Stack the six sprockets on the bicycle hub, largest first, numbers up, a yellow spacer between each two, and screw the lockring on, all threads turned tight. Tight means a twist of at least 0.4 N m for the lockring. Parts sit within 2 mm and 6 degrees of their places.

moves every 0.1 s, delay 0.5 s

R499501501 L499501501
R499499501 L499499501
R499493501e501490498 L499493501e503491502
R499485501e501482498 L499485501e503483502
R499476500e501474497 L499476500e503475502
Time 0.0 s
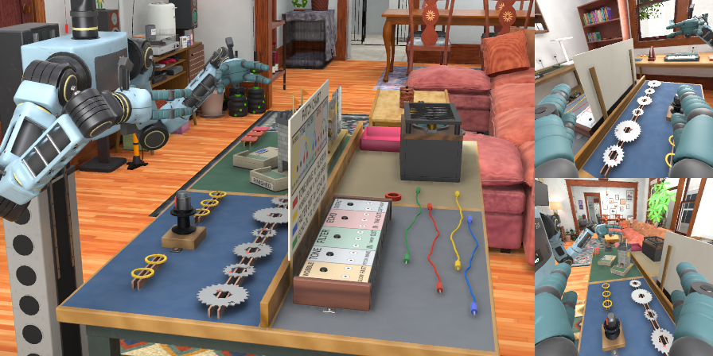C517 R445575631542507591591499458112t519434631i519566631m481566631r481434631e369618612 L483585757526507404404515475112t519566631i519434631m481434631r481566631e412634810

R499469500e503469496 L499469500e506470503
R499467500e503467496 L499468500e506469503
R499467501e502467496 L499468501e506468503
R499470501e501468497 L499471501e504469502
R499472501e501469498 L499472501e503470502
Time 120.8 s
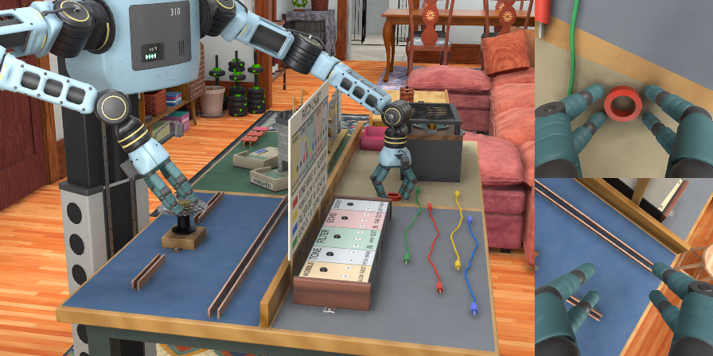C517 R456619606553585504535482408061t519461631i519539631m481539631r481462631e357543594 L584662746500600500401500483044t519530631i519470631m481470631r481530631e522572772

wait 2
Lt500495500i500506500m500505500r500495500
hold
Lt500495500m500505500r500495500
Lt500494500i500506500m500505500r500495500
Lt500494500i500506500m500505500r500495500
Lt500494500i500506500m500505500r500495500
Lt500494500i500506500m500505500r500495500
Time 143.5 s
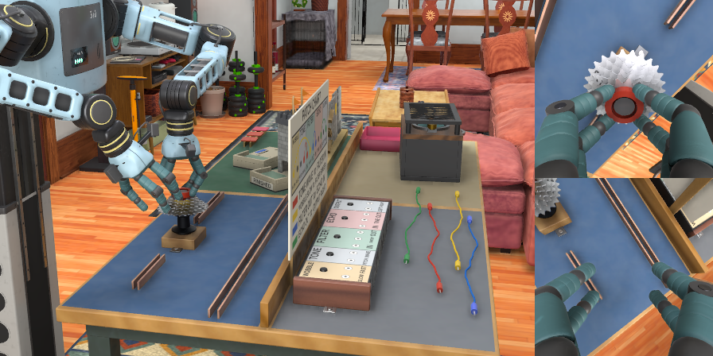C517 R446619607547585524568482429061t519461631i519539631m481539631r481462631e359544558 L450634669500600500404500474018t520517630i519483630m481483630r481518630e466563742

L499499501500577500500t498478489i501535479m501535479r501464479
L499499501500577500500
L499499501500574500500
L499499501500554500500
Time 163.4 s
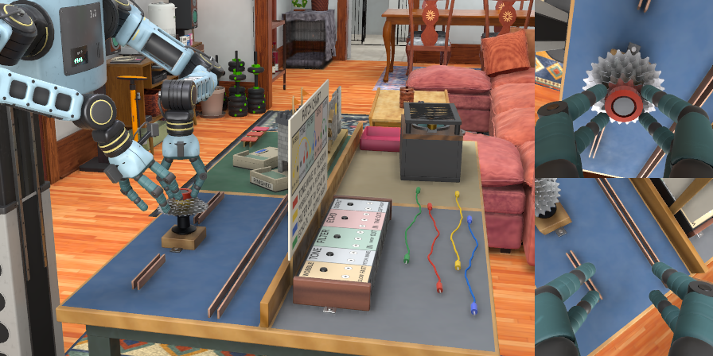C517 R446619607547585524568482429061t519461631i519539631m481539631r481462631e359543558 L450634669500600500598500519036t518526631i519474631m481475631r481526631e456582746

hold
hold
hold
L499501501499502500500t500495500i500505500m500504501r500495500
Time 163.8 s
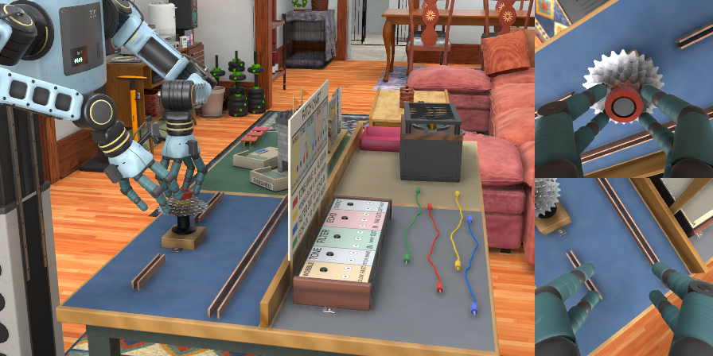C517 R446619607547585524568482429061t519461631i519539631m481539631r481462631e359543558 L450634669500600500556500583036t518526631i519474631m481475631r481526631e451589746

L499501501499504500500
L499501501500507500500t500495500i500506500m500504500r500495500
L499501501500514499500t500495500i500500499m500505500r500501500
L499501501500532499500t501500500m500506500r500502500
L499501501500551500500t500496499i500507498m500506498r500493498
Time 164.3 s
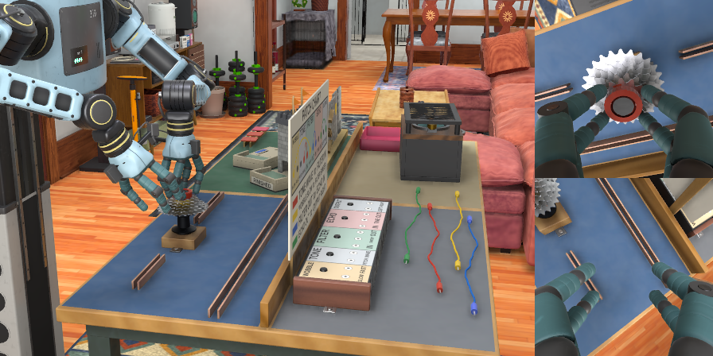C517 R446619607547585524568482429061t519461631i519539631m481539631r481462631e360543558 L451634669500600500551500586036t518526631i519474631m481475631r481526631e450589746

L499501501500566500500t500486495i500523492m500520492r500477492
L500501502500573500500t499477489i500534483m500531483r500466483
L500500502500575500500t499476488i500534481m500534480r500465481
L499500501500576500500t499477488i500535480m500535479r500465480
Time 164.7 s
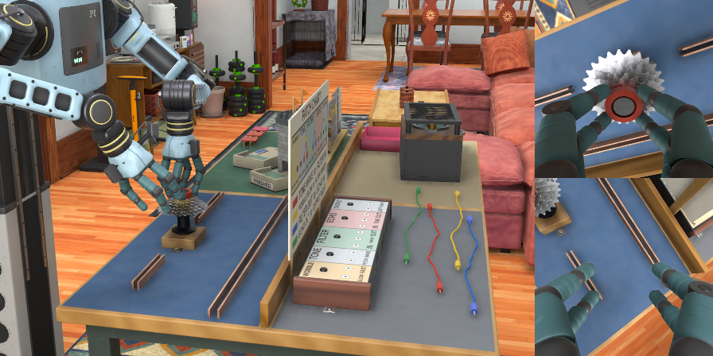C517 R446619607547585524568482429061t519461631i519539631m481539631r481462631e359543558 L450634669500600500556500583027t518521631i519478631m481479631r481522631e451589746

L499500501500577500500t499478489r500466481
L499500501500577500500m500534480
L499500501500577500500
L499500501500577499500
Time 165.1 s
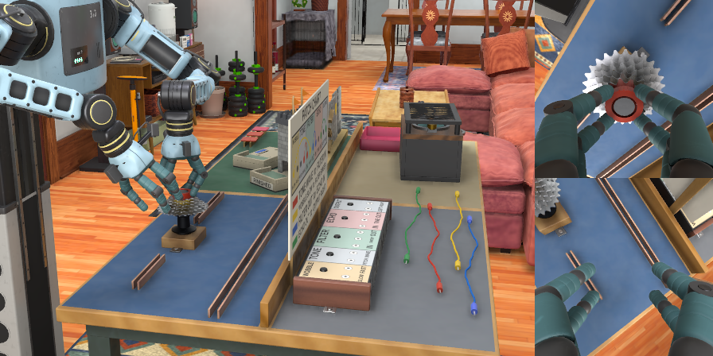C517 R446619607547585524568482429061t519461631i519539631m481539631r481462631e360543558 L450635669500600500594500535020t519518630i519482630m481482630r481519630e455584746

L499500501500577499500
L499499501500577499500
L499499501500576500500
L499499501500576500500
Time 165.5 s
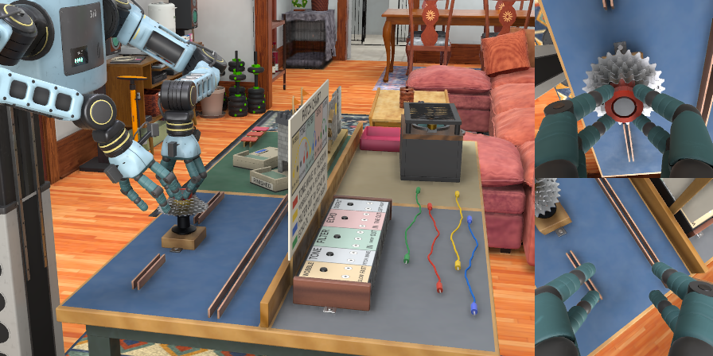C517 R446619607547585524568482429061t519461631i519539631m481539631r481462631e359543558 L450635669500600500584500446019t520517629i519482630m481483630r481518630e460576745

L499499501500577500500
L499499501500577500500
L499499501500577500500
L499499501500577500500
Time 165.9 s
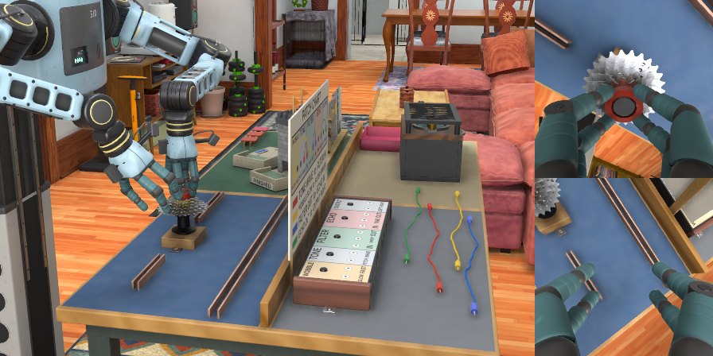C517 R446619607547585524568482429061t519461631i519539631m481539631r481462631e359543558 L450635669500600500516500401019t520517629i519482630m481483630r481518630e463570744

L499499501500577500500
L499499501500577500500
L499499501500577500500
L499499501500578500500
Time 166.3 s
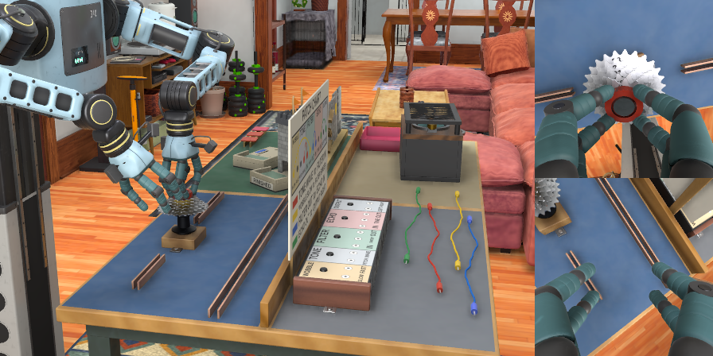C517 R446619607547585524568482429061t519461631i519539631m481539631r481462631e359543558 L450635669500600500438500421019t520517629i519482630m481483630r481518630e465565743

L499499501500578500500
L499499501500574501500t498479490i501536479m501533480r501465480
L499499501500555501500
L499499501500533500500
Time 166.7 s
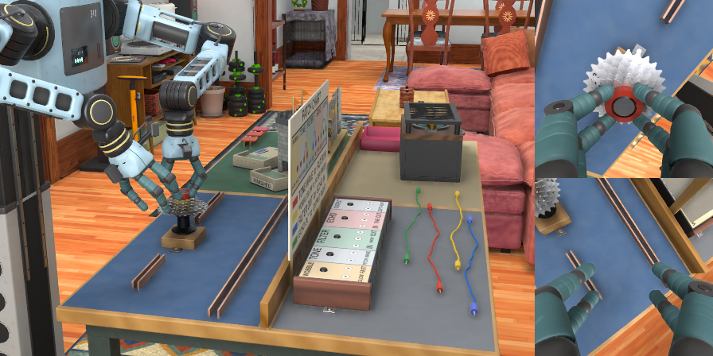C517 R446619607547585524568482429061t519461631i519539631m481539631r481462631e359543558 L450635669500600500400500492019t520517629i519482630m481483630r481518630e466560741

L498499501500516500500
hold
hold
hold
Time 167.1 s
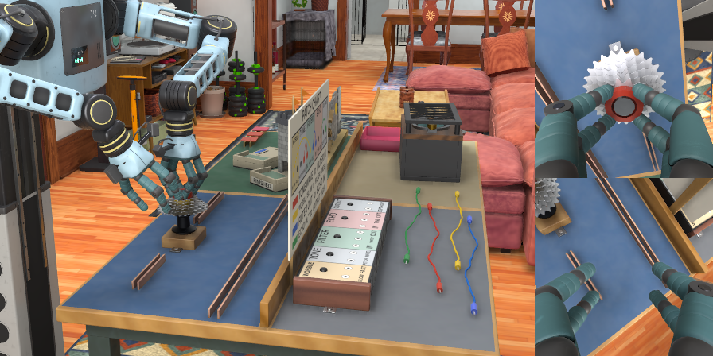C517 R446619607547585524568482429061t519461631i519539631m481539631r481462631e359543558 L451635669501600500425500566019t521516629i519481630m481484630r481518630e467556740

hold
Lt497482492i500532484m500526485r500470484
L497498502t496499499i500512496m500507497r500490496
L497497502t496519502i500486501m500481502r500516501
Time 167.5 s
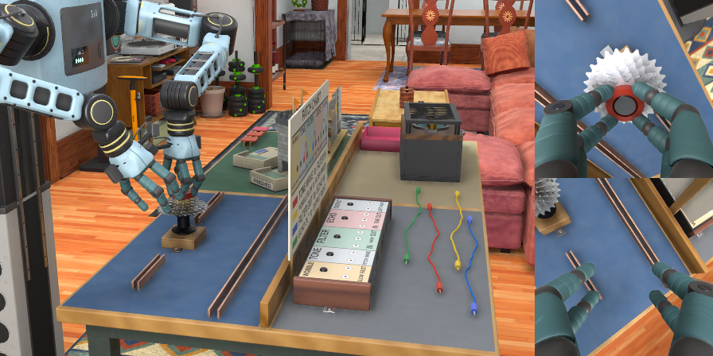C517 R446619607547585524568482429061t519461631i519539631m481539631r481462631e359543558 L451635669500600500438500578019t522516629i519481630m481486629r481517630e467556740

L498495502t496526502i500476501m500472502r500525501
L500487505499500498500t497528501i500474500m500469500r500527500
L505480509497495496500t499514500i500484500m500481500r500517500
L514480518495489493500t500504499i500494499m500493499r500506499
L522485527493485491500t500499500
L526491534491482490500i500501500m500501500r500499500
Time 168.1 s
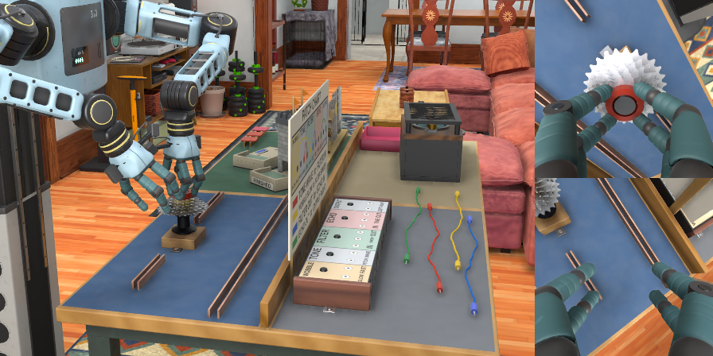C517 R446619607547585524568482429061t519461631i519539631m481539631r481462631e359543558 L451634669500600500439500579033t520525631i519476631m481479631r481523631e467555740

L528493537490482490500t500499500m500501500
L528494537489481490500
L528494537489481490500
L528495537488481490500
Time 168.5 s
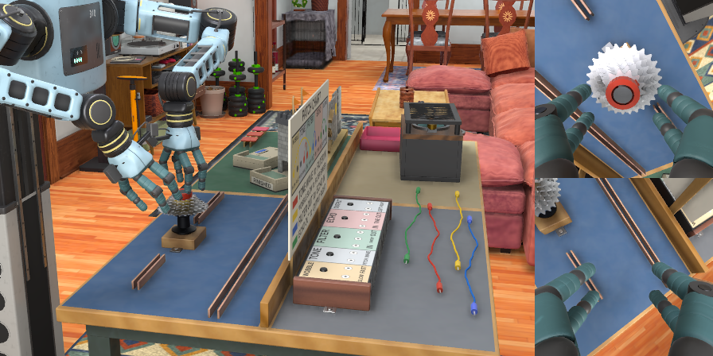C517 R446619607547585524568482429061t519461631i519539631m481539631r481462631e359543558 L453628672505600497434506575072t518544631i519456631m481456631r481544631e468552747

L529495537488482491500
L529495537487482491500
L529495537487482491500
L528495538486482492500
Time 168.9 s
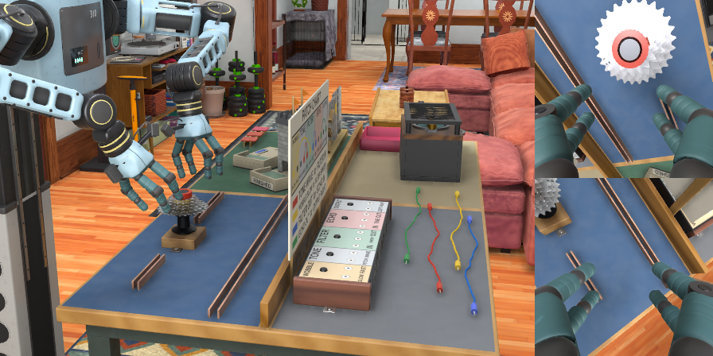C517 R446619607547585524568482429061t519461631i519539631m481539631r481462631e359543558 L462626683517598488422521559070t519543631i519457631m481457631r481543631e464550764

L529495538485483492500
L529495537484483492500
L529495537484484493500
L529495537484484493500
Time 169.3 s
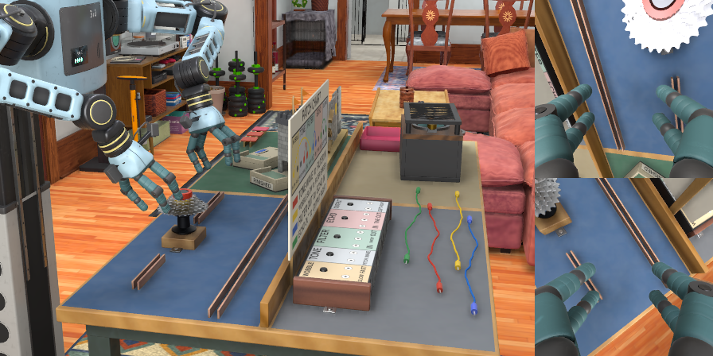C517 R446619607547585524568482429061t519461631i519539631m481539631r481462631e359543558 L472624694530593480415536539070t519543631i519457631m481457631r481543631e456550780

L528495537484485494500
L526496533485486494500
L522496528486488495500
L514498519
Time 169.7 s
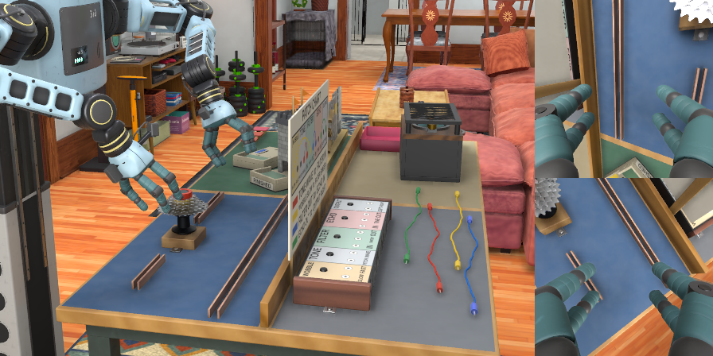C517 R446619607547585524568482429061t519461631i519539631m481539631r481462631e359543558 L481622706542586472413548515070t519543631i519457631m481457631r481543631e443550793

L507499510495496498500
hold
hold
hold
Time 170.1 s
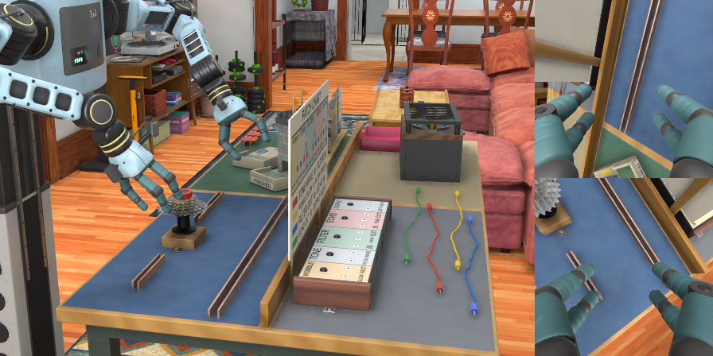C517 R446619607547585524568482429061t519461631i519539631m481539631r481462631e360543558 L490620716551579466415553495070t519543631i519457631m481457631r481543631e434549800

hold
hold
hold
hold
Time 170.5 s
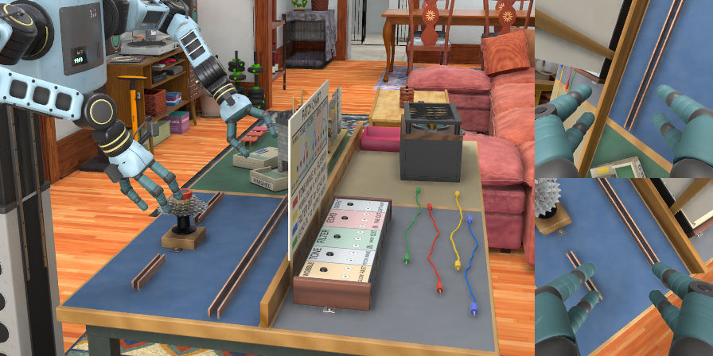C517 R446619607547585524568482429061t519461631i519539631m481539631r481462631e360543558 L494619720556574463418555485070t519543631i519457631m481457631r481543631e430548802

L499501499
hold
hold
hold
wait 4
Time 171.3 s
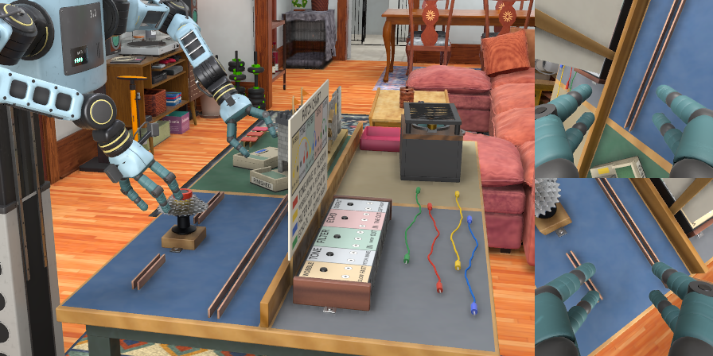C517 R446619607547585524568482429061t519461631i519539631m481539631r481462631e360543558 L494619720556574463418555485070t519543631i519457631m481457631r481543631e430548802

hold
hold
hold
hold
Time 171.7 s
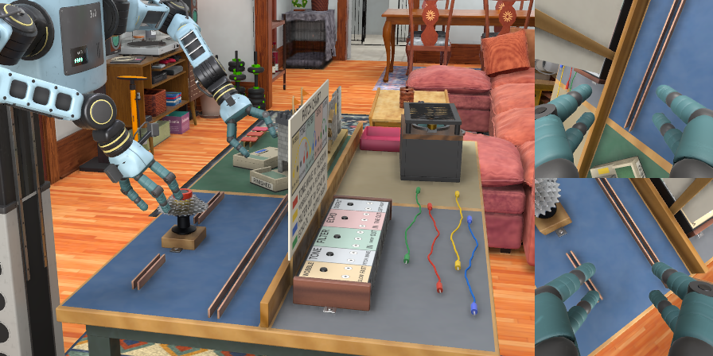C517 R446619607547585524568482429061t519461631i519539631m481539631r481462631e360543558 L494619720556574463418555485070t519543631i519457631m481457631r481543631e430548802

hold
hold
hold
hold
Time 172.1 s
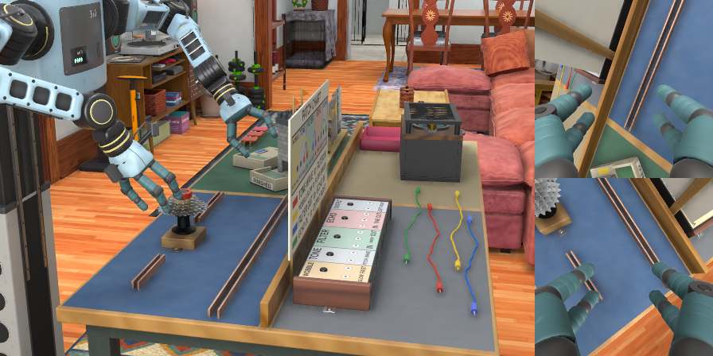C517 R446619607547585524568482429061t519461631i519539631m481539631r481462631e360543558 L494619720556574463418555485070t519543631i519457631m481457631r481543631e430548802

done
